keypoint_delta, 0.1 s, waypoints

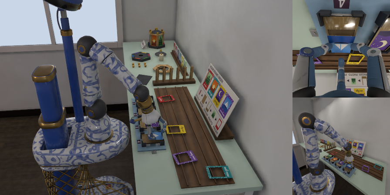R 50 836 1028, 30 95 4, 36 -15 92, 50, tips 0 -34 146, 29 19 147, -26 15 146. Base. Camera 895, 0 52 85, 100 0 0

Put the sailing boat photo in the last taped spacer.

R500507501505499512494504486t500503500i497496499m500500500 B500500500
